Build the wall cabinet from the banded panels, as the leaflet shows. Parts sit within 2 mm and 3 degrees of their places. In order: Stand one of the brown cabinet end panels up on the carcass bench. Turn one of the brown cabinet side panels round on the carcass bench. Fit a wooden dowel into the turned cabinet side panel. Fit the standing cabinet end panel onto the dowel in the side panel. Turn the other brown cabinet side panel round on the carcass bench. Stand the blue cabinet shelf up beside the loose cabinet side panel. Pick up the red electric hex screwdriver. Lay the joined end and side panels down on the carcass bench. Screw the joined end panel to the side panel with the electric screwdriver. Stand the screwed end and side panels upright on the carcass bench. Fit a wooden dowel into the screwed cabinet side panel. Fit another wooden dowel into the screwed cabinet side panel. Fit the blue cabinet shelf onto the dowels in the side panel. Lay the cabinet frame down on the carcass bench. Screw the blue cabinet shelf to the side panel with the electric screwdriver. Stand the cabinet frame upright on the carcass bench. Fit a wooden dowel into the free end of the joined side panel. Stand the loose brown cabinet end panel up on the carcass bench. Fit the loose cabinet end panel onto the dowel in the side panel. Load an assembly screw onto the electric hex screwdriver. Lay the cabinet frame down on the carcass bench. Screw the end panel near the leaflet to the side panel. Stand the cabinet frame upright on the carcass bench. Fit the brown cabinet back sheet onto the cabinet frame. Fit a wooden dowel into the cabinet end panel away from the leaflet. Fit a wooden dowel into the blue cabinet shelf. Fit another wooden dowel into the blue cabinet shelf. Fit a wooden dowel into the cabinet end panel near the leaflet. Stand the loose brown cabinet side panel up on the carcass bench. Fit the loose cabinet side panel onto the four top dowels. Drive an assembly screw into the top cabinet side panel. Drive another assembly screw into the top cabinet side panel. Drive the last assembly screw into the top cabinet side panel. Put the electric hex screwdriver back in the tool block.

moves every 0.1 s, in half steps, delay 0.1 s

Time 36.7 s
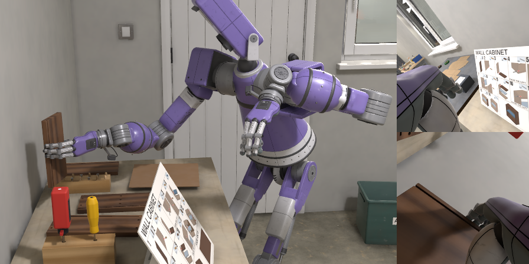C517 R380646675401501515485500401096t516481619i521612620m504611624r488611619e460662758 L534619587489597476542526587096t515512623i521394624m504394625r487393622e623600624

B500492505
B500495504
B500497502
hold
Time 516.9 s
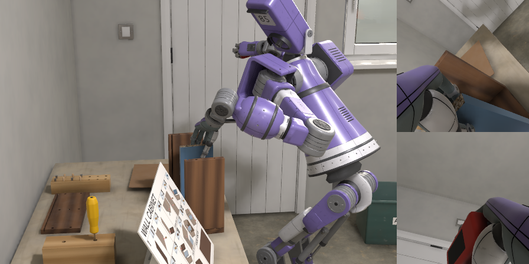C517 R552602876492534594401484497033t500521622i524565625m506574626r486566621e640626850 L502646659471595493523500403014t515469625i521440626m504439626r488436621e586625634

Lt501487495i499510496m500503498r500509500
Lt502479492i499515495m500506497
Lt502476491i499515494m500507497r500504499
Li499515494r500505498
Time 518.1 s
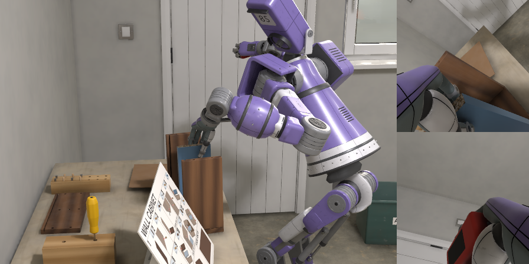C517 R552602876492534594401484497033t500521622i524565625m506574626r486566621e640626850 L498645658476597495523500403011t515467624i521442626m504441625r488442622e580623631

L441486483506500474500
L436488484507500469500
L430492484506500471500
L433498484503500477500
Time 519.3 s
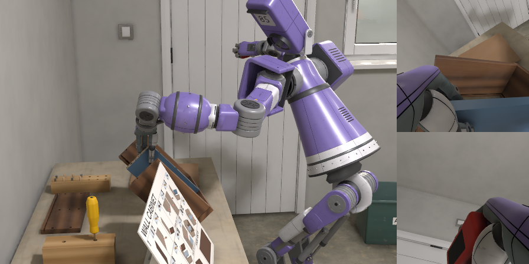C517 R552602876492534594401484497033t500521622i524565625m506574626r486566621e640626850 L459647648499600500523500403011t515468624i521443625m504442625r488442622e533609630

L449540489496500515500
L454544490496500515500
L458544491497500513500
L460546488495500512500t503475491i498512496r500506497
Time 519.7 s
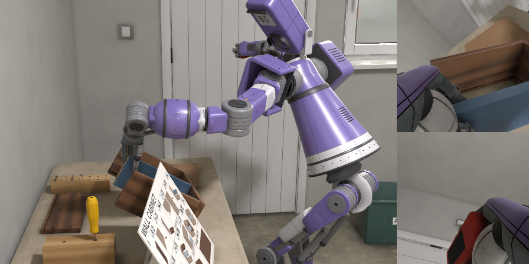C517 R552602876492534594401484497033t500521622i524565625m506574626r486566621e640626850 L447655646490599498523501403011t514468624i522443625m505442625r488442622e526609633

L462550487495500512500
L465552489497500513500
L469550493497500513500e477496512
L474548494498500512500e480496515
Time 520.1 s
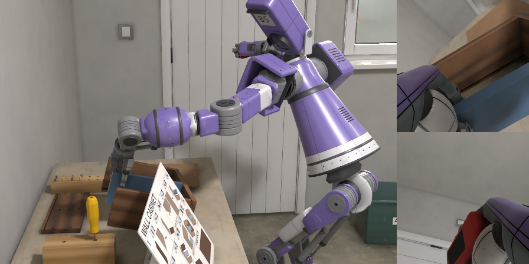C517 R552602876492534594401484497033t500521622i524565625m506574626r486566621e640626850 L438665643482598496523500403011t514468624i521443626m505442625r487442622e519610637

L483538496498500509500
L488528498498500509500
L491522498t505475490r501505498
L494520498499500504500
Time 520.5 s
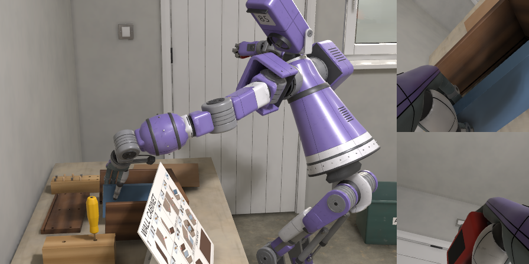C517 R551602876492534594401484497033t500521622i524565625m506574626r486566621e640626850 L433674642476597494523500403011t514468624i521443626m505442625r487442622e515610640

L502518501498500506500
L512516505
L526510506500500503500
L539508509
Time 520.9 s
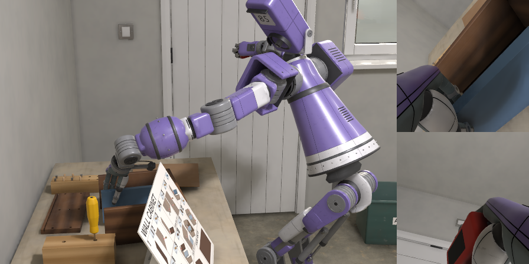C517 R552602876492534594401484497033t500521622i524565625m506574626r486566621e640626850 L433677642473596493523500403011t514468624i521443626m505442625r487442622e515610640

L545506508
L546506507
L546506507
L545506508e546500478
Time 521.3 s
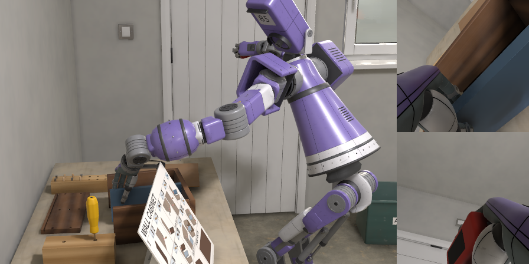C517 R552602876492534594401484497033t500521622i524565625m506574626r486566621e640626850 L440677644473596494523500403011t514468624i521443626m505441625r487442622e525613634

L545506508
L548506508t507476491i499513495m499504499r501506497
L545508508
L541508507
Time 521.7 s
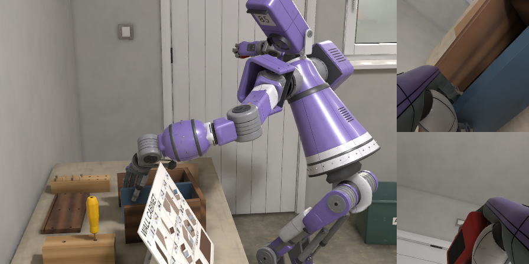C517 R552602876492534594401484497033t500521622i524565625m506574626r486566621e640626850 L448677646473596494523500403011t514468624i521443626m504441625r487442622e534613630

L527508504
hold
hold
hold
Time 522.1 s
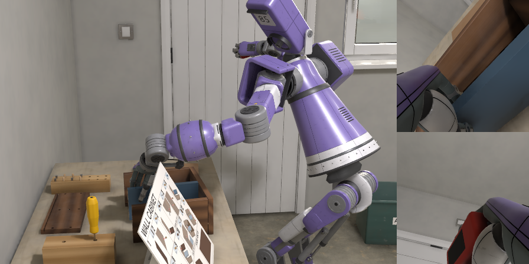C517 R552602876492534594401484497033t500521622i524565625m506574626r486566621e640626850 L453678647473596494523500403011t514468624i520443626m503442625r487442621e539613629

L500500500500500500500
hold
hold
hold
L500500500500500500500
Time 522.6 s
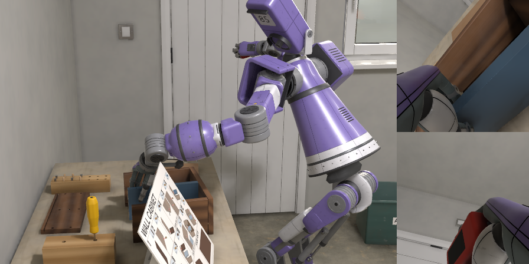C517 R552602876492534594401484497033t500521622i524565625m506574626r486566621e640626850 L453677647473596494523500403011t514468624i521443626m503442625r487442621e538613629

hold
hold
hold
Lt505482494i500509497m500502499r501504498
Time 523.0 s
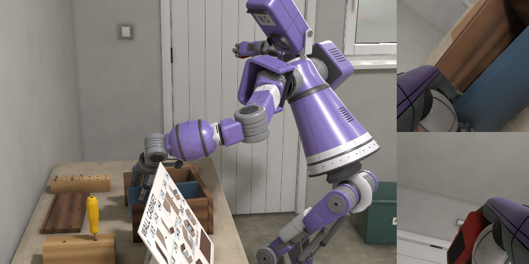C517 R552602876492534594401484497033t500521622i524565625m506574626r486566621e640626850 L453677647473596494522500403011t515468624i521443626m503442625r487442621e538613629

Lt501495499i500503499m500501500r500501500
Lt500501500i500499500m500499500r500499500
Lt500501500i499499500m500498500r500498500
Lt500501500i500498500m500498500r500498500
Lt500502500i500498500m500497500r500497500
Lt501505500i500492500m500494500r500493500
Lt501510500i500487500m500489500r500488500
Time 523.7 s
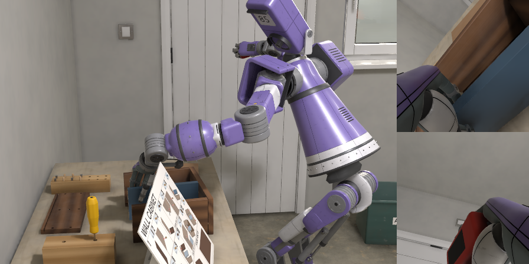C517 R552602876492534594401484497033t500521622i524565625m506574626r486566621e640626850 L453677647473596494523500403016t514471625i521440626m503439625r487439622e538613629

Lt501507500
Li500495500
Lm501498500
hold
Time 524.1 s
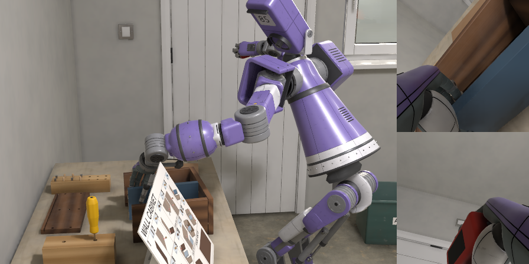C517 R552602876492534594401484497033t500521622i524565625m506574626r486566621e640626850 L453677647473596494523500403036t515479625i521428626m504428625r487427622e538613629

hold
hold
L504486498t500499500
L508470499
L507452501e514500496
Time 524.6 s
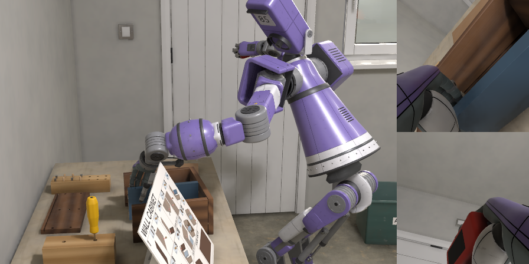C517 R552602876492534594401484497033t500521622i524565625m506574626r486566621e640626850 L453675647473596494523500403036t515479625i521428626m504428625r487427622e539613629

L503442500e513502497
L500450500e504496498
L498466499
L498484499
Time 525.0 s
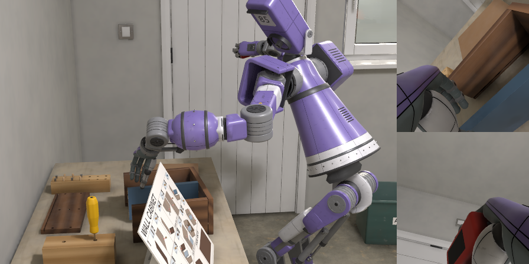C517 R552602876492534594401484497033t500521622i524565625m506574626r486566621e640626850 L454664647473596494523500403036t515479625i521428626m504428625r487427622e541612628

hold
L500500500
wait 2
Le503518503
Le502542507
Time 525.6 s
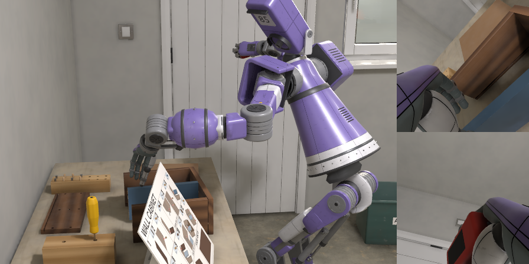C517 R552602876492534594401484497033t500521622i524565625m506574626r486566621e640626850 L454663647473596494523500403036t515479625i521428626m504428625r487427622e541612628

L501500498e500550510
Le497552513
Le494552516
Le492552519
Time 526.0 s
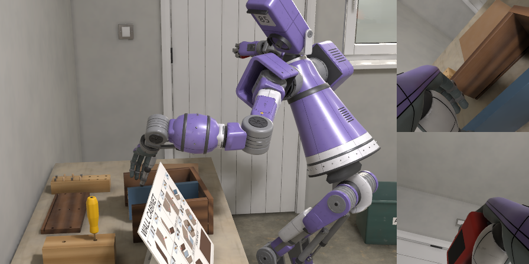C517 R552602876492534594401484497033t500521622i524565625m506574626r486566621e640626850 L454663647473596494523500403036t515478625i521428626m504428625r487427622e541622630

Le489550522
Le485548524
Le484546526
Le482546529
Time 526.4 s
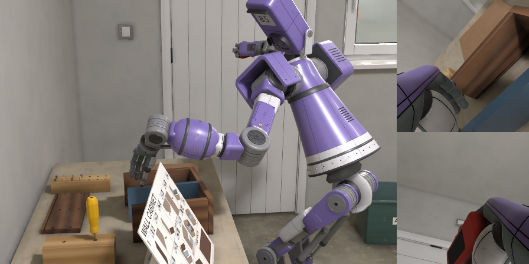C517 R552602876492534594401484497033t500521622i524565625m506574626r486566621e640626850 L454663647473596494523500403036t515478625i521428626m504428625r487427622e539633635

Le479542532
Le476540535
Le474536535
Le474532535
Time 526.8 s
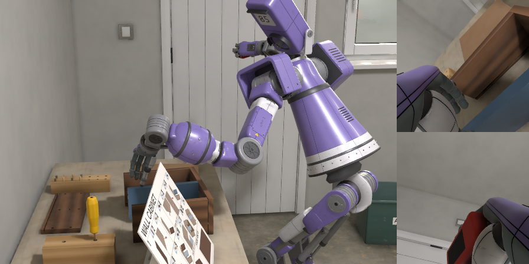C517 R552602876492534594401484497033t500521622i524565625m506574626r486566621e640626850 L454663647473596494523500403036t515478625i521428626m504428625r487427622e534642642

hold
Le492508509
hold
hold
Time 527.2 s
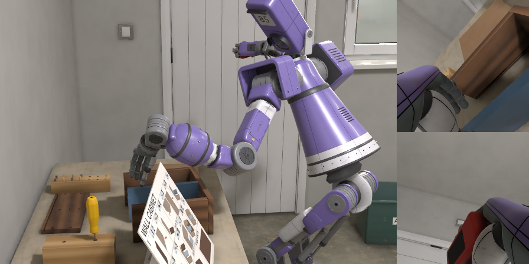C517 R552602876492534594401484497033t500521622i524565625m506574626r486566621e640626850 L454663647473596494523500403036t515478625i521428626m504428625r487427622e530647647

hold
R488506495490498500500 L499492520503494500500e508500496
R476512491478498498500 L499482543506488499500e515502494
R466518491473496496500 L501472565507484501500e510510503
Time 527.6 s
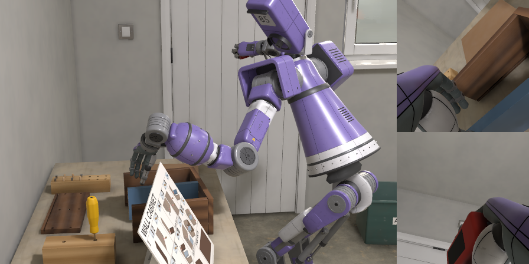C517 R550603876491539592401484497033t500521622i524565625m506574626r486566621e638626850 L454662650473596494526501403036t515478625i521428626m504428625r487427622e531647647

R460522488467494496500 L500464582508480499500
R459522487464494496500 L500462591511478499500
R457522486463494495500 L499458595513478497500
R459522487464494494500 L499458595513478497500
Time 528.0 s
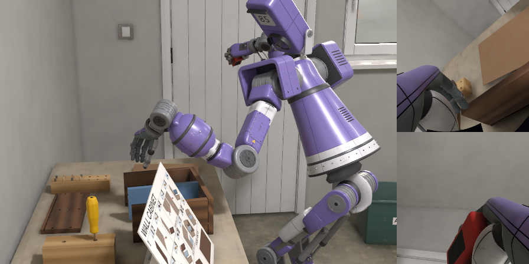C517 R541609873490561579401487497033t500521622i524565625m506574626r486566621e626627852 L454654668475597496540507409036t515478625i521428626m504428625r487427622e532650649

R459524487465494495500 L498458597511476499500
R458524489464496496500 L499460595511476499500
R458524489464496496500 L499458595513476500500
R459524490464494496500 L499458595513478500500
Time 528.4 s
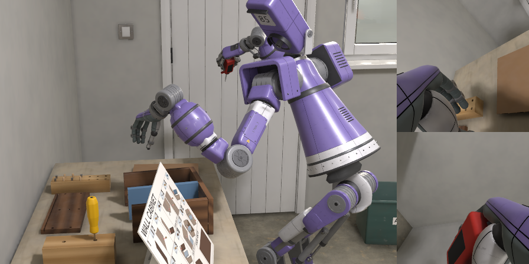C517 R532615869490581558401490497033t500521622i524565625m506574626r486566621e615628851 L453645690476597499556513418036t515478625i521428626m504428625r487427622e527651652

R458524489464494496500 L500458598514478499500
R456524490464494496500 L501458597513476497500
R458526491464494496500 L499458595511476499500e445466517
R459526490464496496500 L499458595511476499500
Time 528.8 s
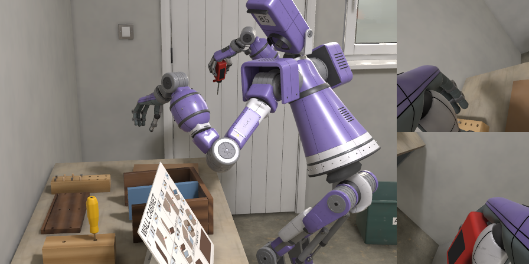C517 R523622866491594533400493495033t500522622i524565625m506574626r486566621e605628850 L453635711477597503570519431036t515478625i521428626m504428625r487427622e518646654

R459524490465496495500 L501458594513478497500
R461524491467494496500 L500460591514478499500
R461524491467494496500 L500462591513478500500e438440534
R462524492467496496500 L500464582511480499500e440460557
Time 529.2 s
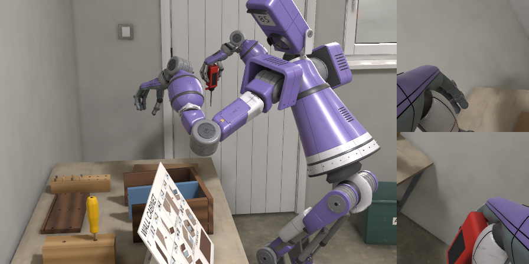C517 R514628863494600506400495493033t500522622i524565625m506574626r486566621e595628847 L453626732477597507581523446036t515478625i521428626m504428625r487427622e504633658

R459526493467496496500 L498464581511480499500e441480584
R465522492473496498500 L499470567508484499500
R475516495481498498500 L502480545506490499500
R488504495490500500500 L502490523
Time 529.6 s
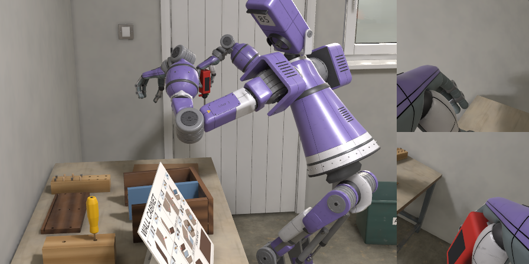C517 R506634861497599483401496490033t500522622i524565625m506574626r486566621e587626844 L453619748477597510588525459036t515478625i521428626m504428625r487427622e492627674

L502496507
R500498500 L500498500
hold
hold
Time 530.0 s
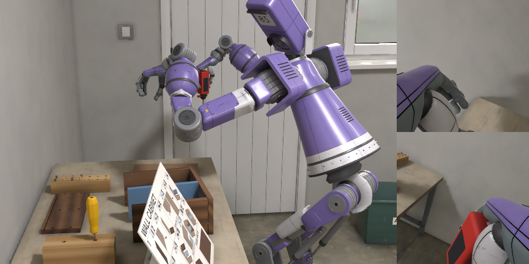C517 R505634860497598480401495491033t500522622i524565625m506574626r486566621e585625843 L453618750476597511588526460036t515478625i521428626m504428625r487427622e490627678

B501502504
B504506514
B507511525
B510515535
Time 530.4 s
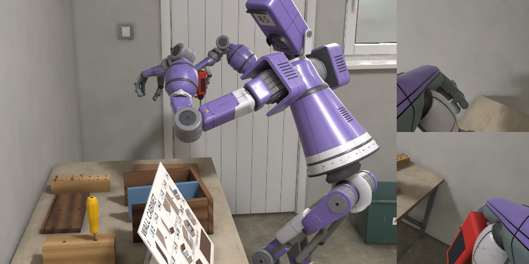C517 R500634857498598480401495488033t500522622i524565625m506574626r486566621e582625842 L451618745476597510589526462036t515478625i521428626m504428625r487427622e490627676

B513519545
B515524555
B517528562
B518530569
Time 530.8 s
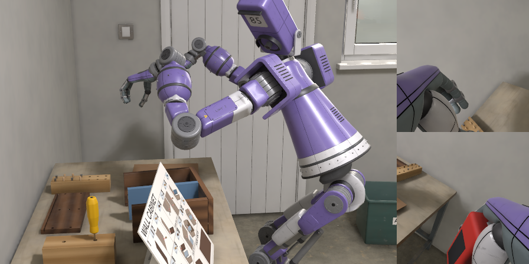C517 R471634837501598480404495473033t500522622i524565625m506574626r486566621e557625835 L440618719475597506593526476036t515478625i521428626m504428625r487427622e489627658

B519532574
B520534577
B520535578
B520534577
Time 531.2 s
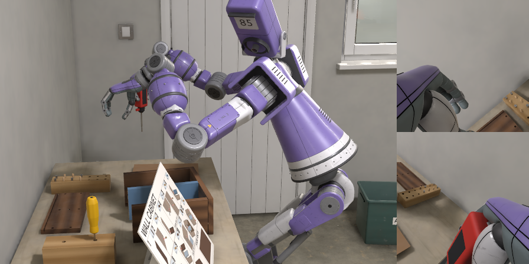C517 R435634797505598481412495452033t500522622i524565625m506574626r486566621e520625816 L431618676474597500597526498036t515478625i521428626m504428625r487427622e492627628

B520533575
R503498501500500500500 B519531571
B517529566
B515526560
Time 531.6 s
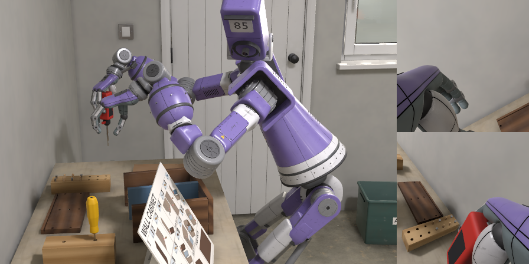C517 R408634751510598483425496434033t500522622i524565625m506574626r486566621e486625788 L432619632475597495595526519036t515478625i521428626m504428625r487427622e503627598

B514523553
B512519543
B509513531
B506509521
